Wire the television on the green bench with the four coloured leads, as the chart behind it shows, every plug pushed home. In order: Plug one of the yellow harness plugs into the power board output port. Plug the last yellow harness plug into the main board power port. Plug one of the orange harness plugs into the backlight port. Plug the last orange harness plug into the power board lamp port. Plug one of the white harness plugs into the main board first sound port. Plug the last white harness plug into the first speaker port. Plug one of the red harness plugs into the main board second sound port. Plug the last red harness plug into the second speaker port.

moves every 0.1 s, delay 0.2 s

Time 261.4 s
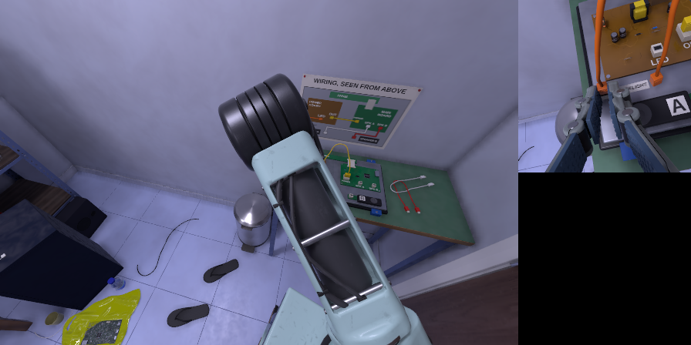C550 R530670384516574565597500476011e503539301

R500500500500500500500
hold
hold
hold
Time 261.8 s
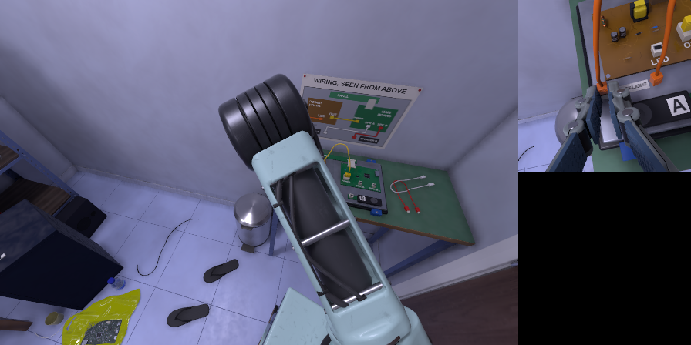C550 R530670384516574566597500476011e503539301

R500500500500500500520
hold
hold
hold
hold
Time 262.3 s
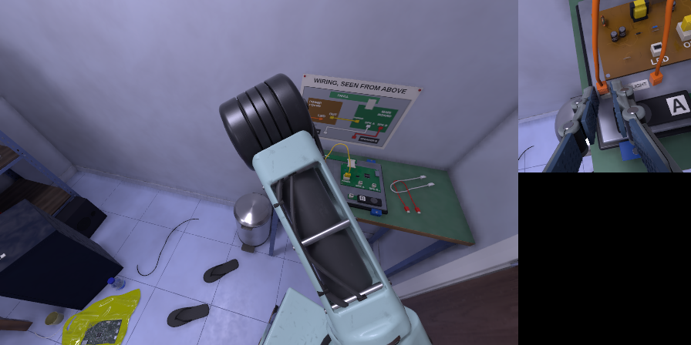C550 R530670384516574565597500476025e503539301

R499500497499500500500
R499500493498500500500
R499496489498500500500
R500491487498499500500
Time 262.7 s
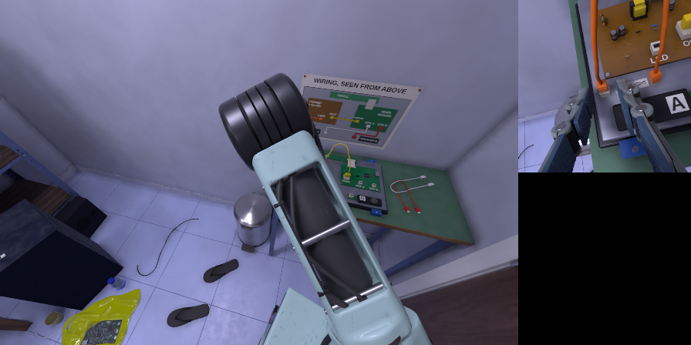C550 R530670383516575565597499476031e503539301

R505488484495497500500
R513485485492495500500
R522487488489493501500
R528491492487491501500
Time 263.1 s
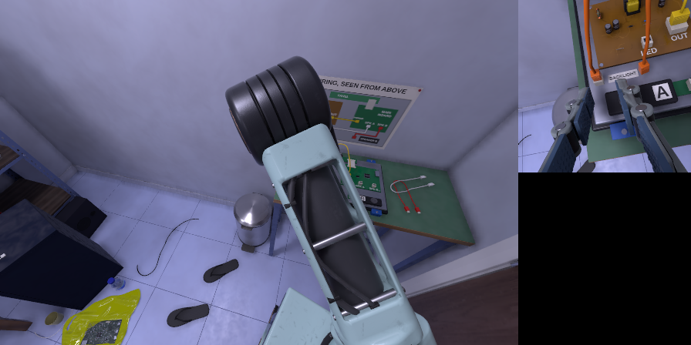C550 R532665377515578561598498479031e506533298

R528497498487491501500
R524502504488492501500
R517506507492494501500
R509508507496496502500
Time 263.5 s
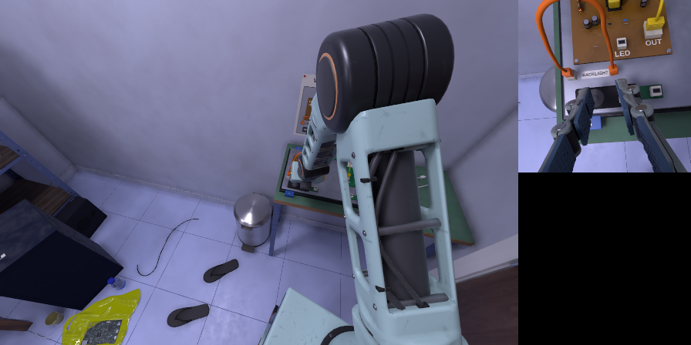C550 R543663374507588547600496492031e528524299

R503508505498498501500
R501506503
R499503502499500500500
R500501501
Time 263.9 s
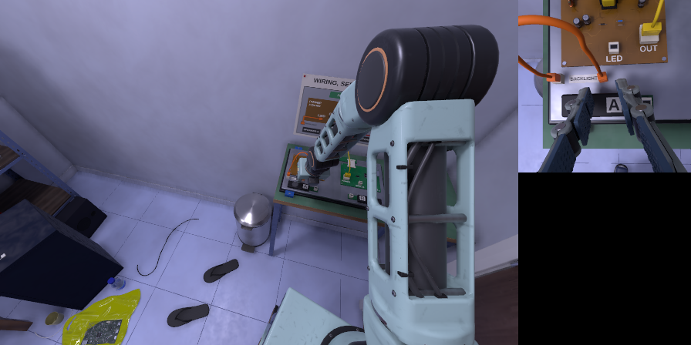C550 R547666377504591541600497497031e541526302

hold
hold
R500502502501501500490
R501504504
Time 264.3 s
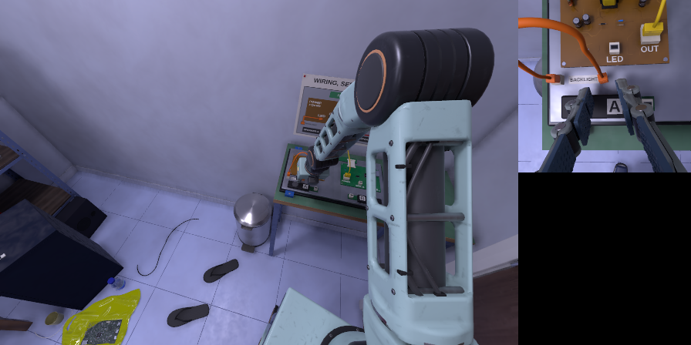C550 R547666377504591541600497497031e541527303

R501506506501502500500
R501508507501502499500
R500507506
R500504504500501500500
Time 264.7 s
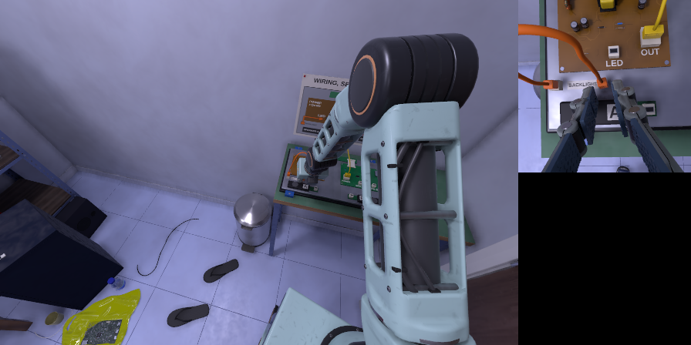C550 R547669379505591542600497495021e540528305

R501504503
hold
hold
hold
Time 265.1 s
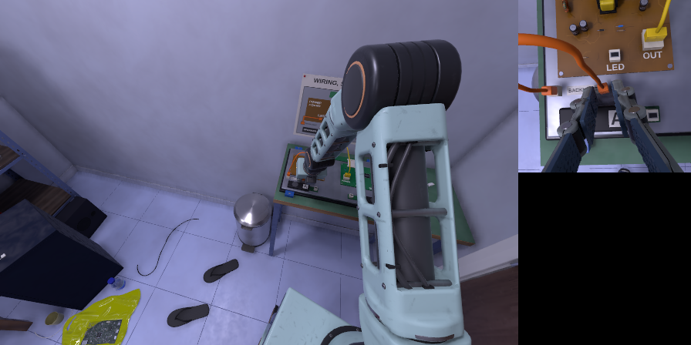C550 R547670381506591542600497494021e539530306

hold
hold
R500500500500500500479
hold
hold
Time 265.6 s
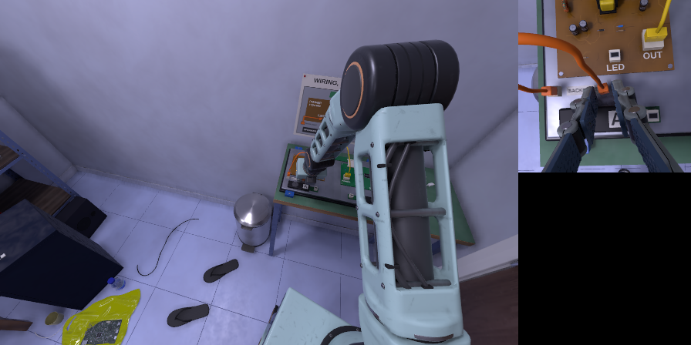C550 R547670381506591542600496494021e539531306

hold
hold
hold
hold
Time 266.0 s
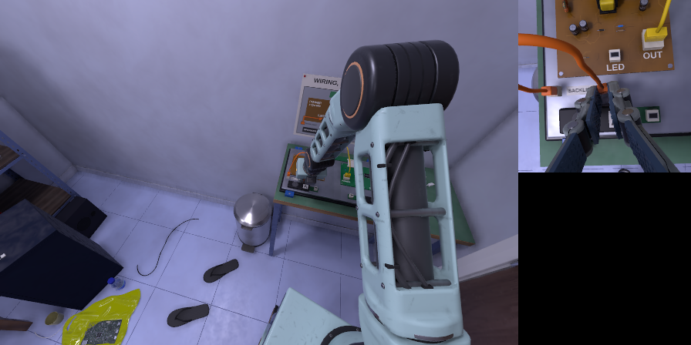C550 R547670381506591542600497494011e539531306

hold
R500496500
R501491501
R504483506502504500500
R508478513504508501500
R511485518505510501500
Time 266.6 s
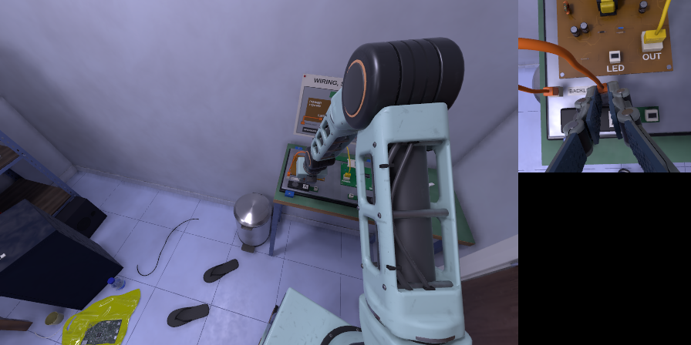C550 R547668381506591542600496494011e539529305

R514496519505511501500
R509505514504508501500
R504506507503504501500
R502504502
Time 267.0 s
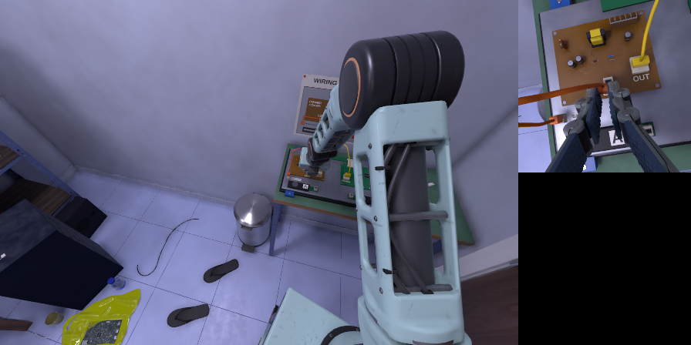C550 R552662388511588547598499479011e536529304

hold
hold
hold
R500501500
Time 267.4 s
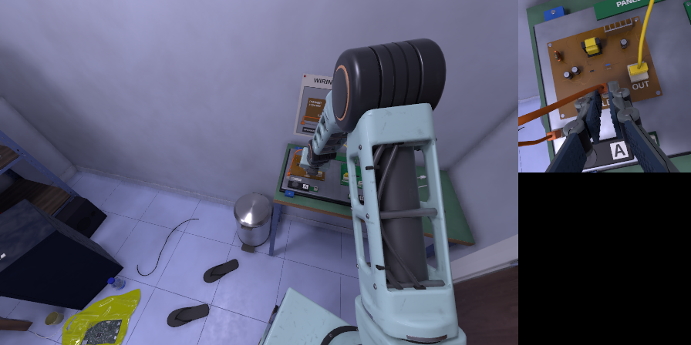C550 R553664390512587549597501476011e536531306

R500502500500500499500
R500503500
R499503500
R499504500
R500505500
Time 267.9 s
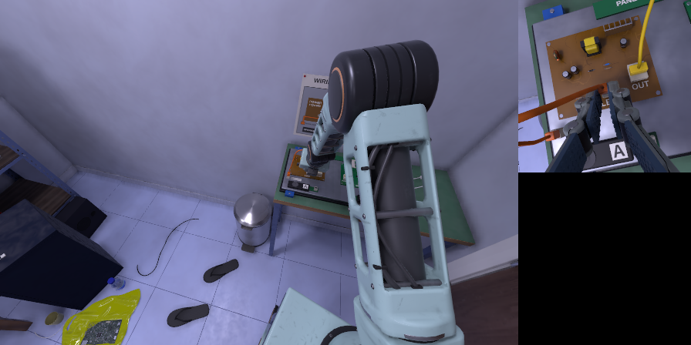C550 R553665390512587549597500476011e535531306

R500506499
R500505499
R500506498
R500508498499500500500
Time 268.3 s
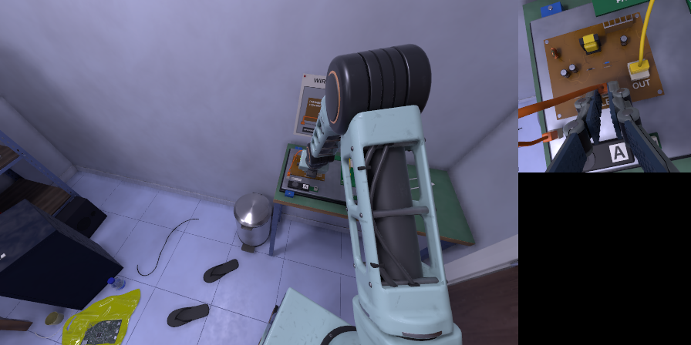C550 R553667390512586549597500476011e534533307

R500510498
R500501501500500500500
R500499500499500500500
hold
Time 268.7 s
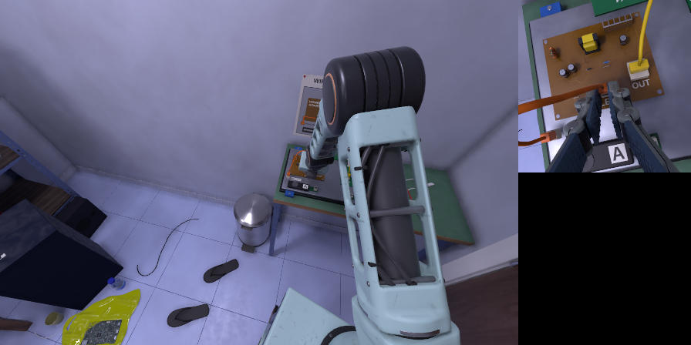C550 R553668390513586550597500476011e534533308

hold
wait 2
R499501500499500500500
R499505499
R499510497
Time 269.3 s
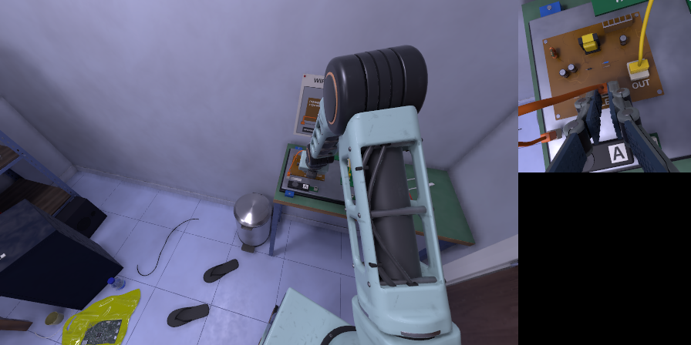C550 R553667390513586549597499476011e534533308

R500511497
hold
hold
hold
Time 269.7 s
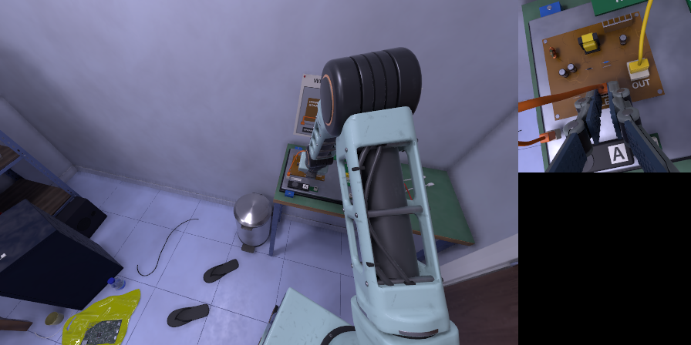C550 R553668390513586550597499476011e533534309

R499507498
R499509498
hold
hold
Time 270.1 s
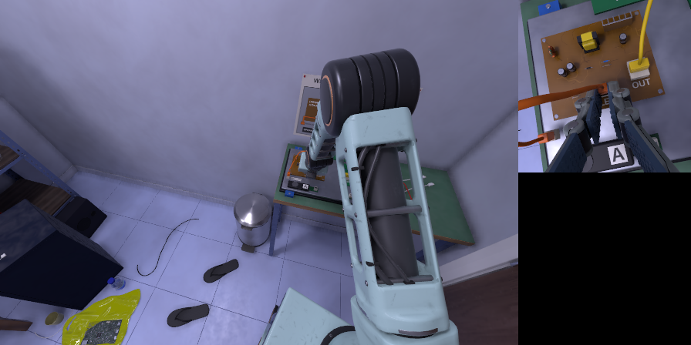C550 R553669390513586550597499476011e533534309

R500501501500500500500
hold
hold
hold
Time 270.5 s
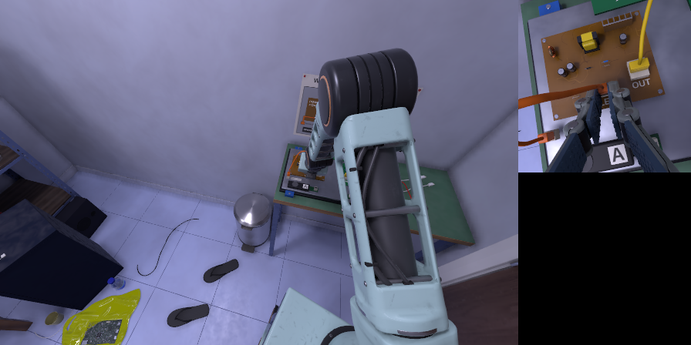C550 R553669389513585550597499476011e532534308

R500500500
hold
hold
hold
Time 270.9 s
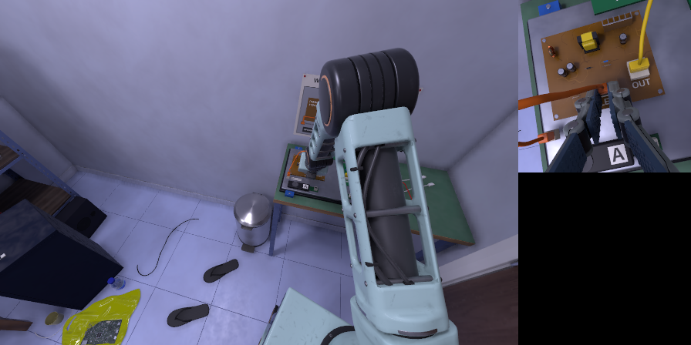C550 R553669389513586550597499476011e533534308

R500500500500500500525
hold
hold
hold
hold
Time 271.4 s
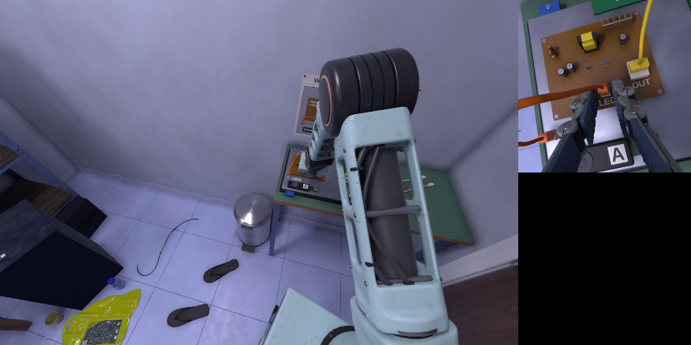C550 R553669389513586550597499476027e533534308

hold
R500501499
R499503496499500500500
R498503492498500501500
R498495486
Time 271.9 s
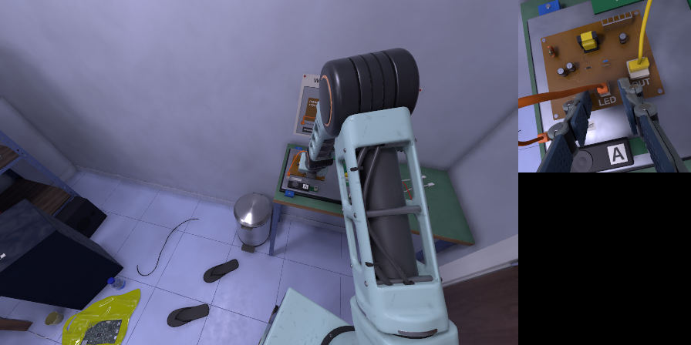C550 R553669389513586550597499476036e533534308

R501486480499499499500
R506479474499498498500
R513477471498496496500
R526478472497494493500
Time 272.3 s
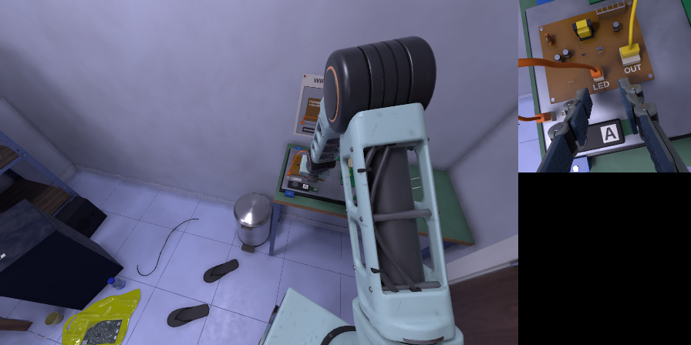C550 R553665382513587548597498477036e533530305

R537481475496491491500
R545487480495488488500
R551492485494487486500
R553494489493485485500
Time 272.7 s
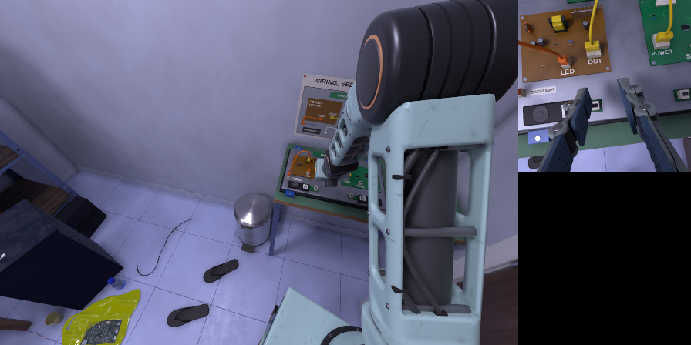C550 R566656370517587547598486489036e537520296

R557495490492484484500
R556496492492484484500
R554498494492484483500
R550499497491484483500
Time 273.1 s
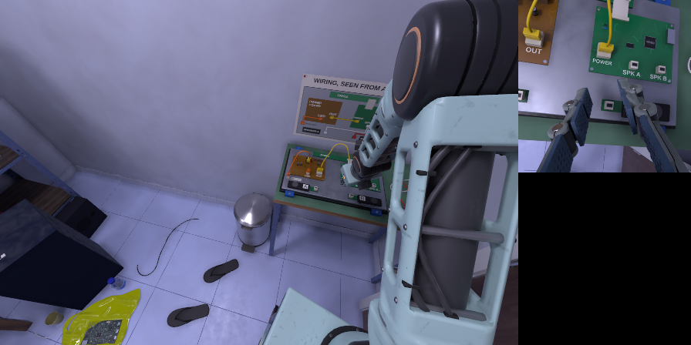C550 R590653366527586543592464514036e544518295

R546500501490484483500
R544502505488483482500
R542503508488482482500
R541504509487482483500
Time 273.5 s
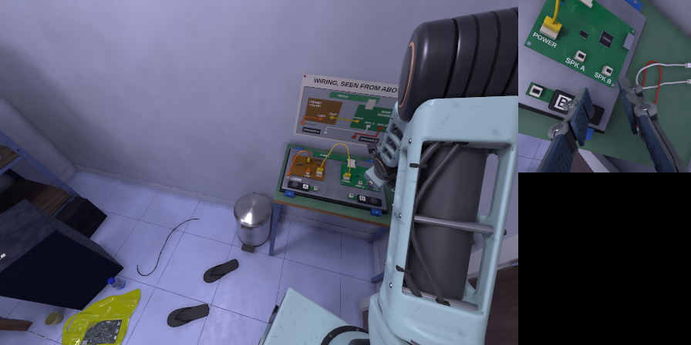C550 R612653365538584538574447542036e549522299

R541504509487483483500
R540504510487483483500
R541505510485482483500
R544507510485483484500
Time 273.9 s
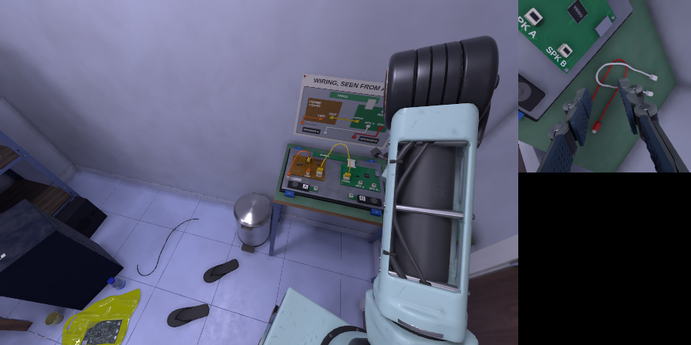C550 R630654369550580534543443570036e551531307

R549509511485484484500
R551512512484484484500
R552513512484484485500
R552514512484485486500
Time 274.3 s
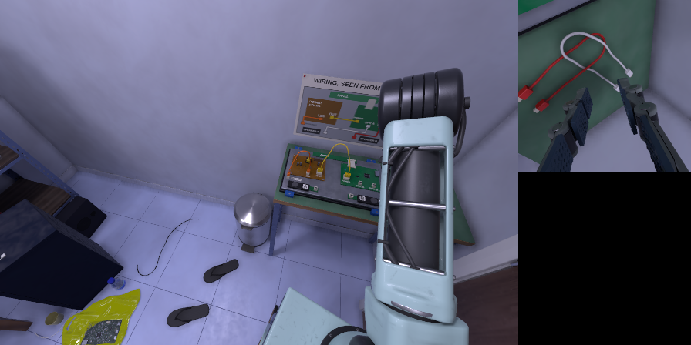C550 R650658374561574529510457590036e557542314

R551516512484486486500
R542519511486487488500
R532521509487489490500
R519521506490491492500
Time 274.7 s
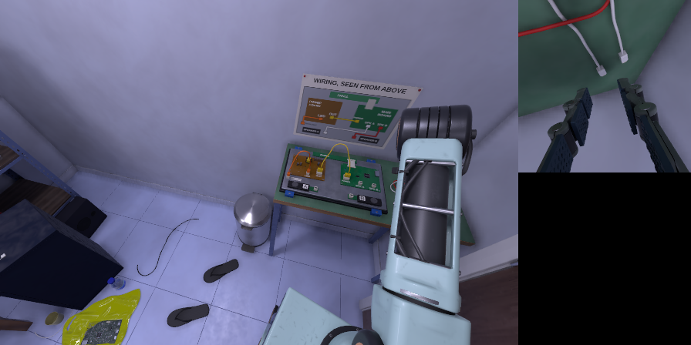C550 R673664378569567525483482597036e573557317

R509519504493494494500
R502514503496496496500
R500509501498498498500
hold
